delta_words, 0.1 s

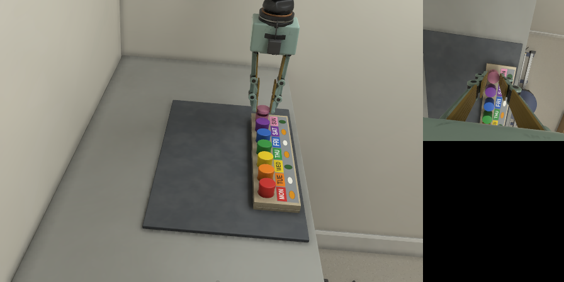R 194 677 1279, 0 100 -1, 100 0 -5, 37. Base. Camera 766, 4 54 84, 100 -7 0

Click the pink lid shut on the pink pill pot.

R down 1 near 1 tipaway 0 close 11 B500500500
